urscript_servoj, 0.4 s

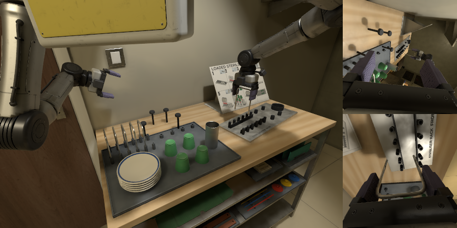R joints 68 57 -104 98 71 -60 -89, 456 -344 176, 0 0 -100, -68 -73 0, 85. L joints -33 0 25 137 69 -73 21, 277 248 266, 65 -61 -45, 24 -39 89, 94. Torso joints 576. Base. Camera -374 -212 474, 86 25 -45, 25 -97 -6
servoj([1.1837, 0.9912, -1.8202, 1.7171, 1.2425, -1.0511, -1.5478]) # right
rq_move(25) # right
servoj([-0.5758, -0.0007, 0.4443, 2.3826, 1.2037, -1.2678, 0.3712]) # left
rq_move(0) # left
set_torso([0.576])
set_base([0.000, 0.000, 0.0000])

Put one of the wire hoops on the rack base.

servoj([1.1734, 0.9889, -1.7679, 1.4121, 1.4190, -1.0139, -1.9170]) # right
rq_move(52) # right
set_base([0.000, 0.000, 0.0004])
